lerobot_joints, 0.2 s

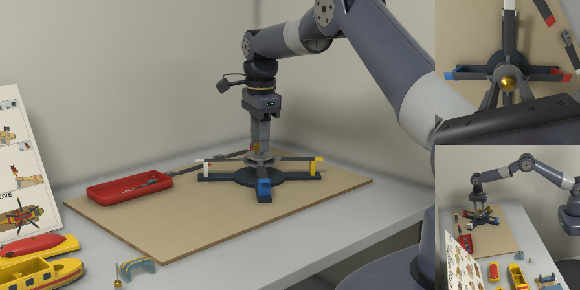R joints 11 68 36 0 76 94, 696 -120 94, 0 0 -100, 97 -26 0, 37. Torso joints 508. Base. Camera -384 719 533, 79 -53 -31, -56 -83 -1
{"j1.pos": 10.8, "j2.pos": 68.0, "j3.pos": 35.6, "j4.pos": 0.1, "j5.pos": 76.4, "j6.pos": 94.2, "grip.pos": 34, "t1.pos": 507.7, "forward.pos": 0.0, "left.pos": 0.0, "turn_left.pos": 0.0}

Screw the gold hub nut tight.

{"j1.pos": 11.2, "j2.pos": 64.1, "j3.pos": 36.3, "j4.pos": 1.5, "j5.pos": 79.1, "j6.pos": 94.7, "grip.pos": 69, "t1.pos": 507.8, "forward.pos": -0.1, "left.pos": -0.1, "turn_left.pos": 0.0}
